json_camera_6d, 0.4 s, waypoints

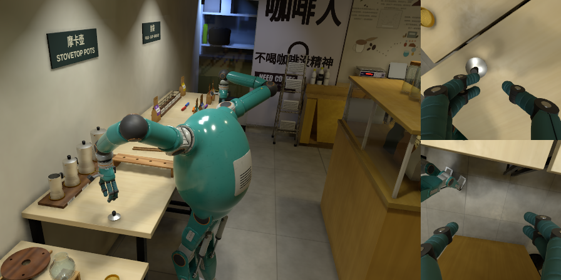R 77 -188 2061, -4 92 39, -6 -39 92, 100, tips 0 -60 145, 12 58 146, -12 58 147. L -445 244 1385, -4 92 38, -71 -29 64, 33, tips 0 26 146, 12 -25 147, -12 -24 147. Base. Camera 1734, 5 -92 -39
{"right": {"position": [0.077, -0.188, 2.061], "rotation": [-0.998, -0.014, -0.067, -0.056, -0.390, 0.919], "gripper": 0.100, "thumb": [0.000, -0.060, 0.145], "index": [0.012, 0.058, 0.146], "middle": [-0.012, 0.058, 0.147]}, "left": {"position": [-0.445, 0.244, 1.385], "rotation": [-0.704, 0.245, -0.666, -0.709, -0.294, 0.641], "gripper": 0.033, "thumb": [0.000, 0.026, 0.146], "index": [0.012, -0.025, 0.147], "middle": [-0.012, -0.024, 0.147]}, "base": [0.000, 0.000, 0.000]}

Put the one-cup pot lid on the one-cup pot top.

{"right": {"position": [0.077, -0.188, 2.061], "rotation": [-0.998, -0.012, -0.066, -0.056, -0.389, 0.920], "gripper": 0.101, "thumb": [0.000, -0.060, 0.146], "index": [0.012, 0.058, 0.146], "middle": [-0.012, 0.058, 0.146]}, "left": {"position": [-0.419, 0.284, 1.376], "rotation": [-0.697, 0.256, -0.670, -0.716, -0.287, 0.636], "gripper": 0.033, "thumb": [0.000, 0.026, 0.146], "index": [0.012, -0.025, 0.147], "middle": [-0.012, -0.024, 0.147]}, "base": [0.000, 0.000, 0.000]}
